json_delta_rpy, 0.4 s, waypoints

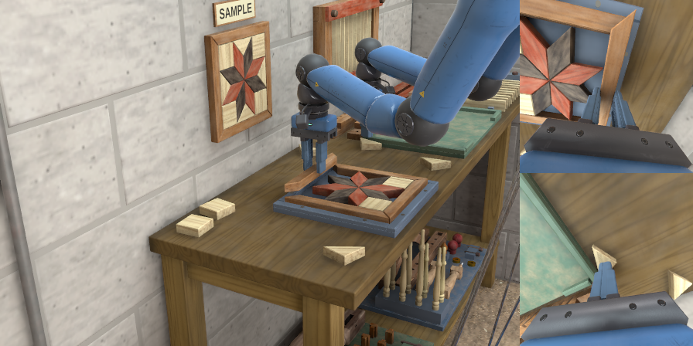R 539 -328 49, 0 0 -100, 32 95 0, 0. L 526 17 67, -1 0 -100, 100 0 -1, 24. Base. Camera -103 1246 580, 50 -79 -36, -85 -52 -4

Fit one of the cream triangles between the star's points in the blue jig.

{"right": {"position": {"x": -0.6, "y": -1.1, "z": -4.9}, "rotation": {"roll": 5.7, "pitch": -1.8, "yaw": -0.1}}, "left": {"position": {"x": -0.2, "y": 0.2, "z": 1.1}, "rotation": {"roll": 0.0, "pitch": 0.0, "yaw": 0.2}, "grip": 0.21}, "base": {"forward": -0.1, "left": -0.1, "turn_left": 0.0}}
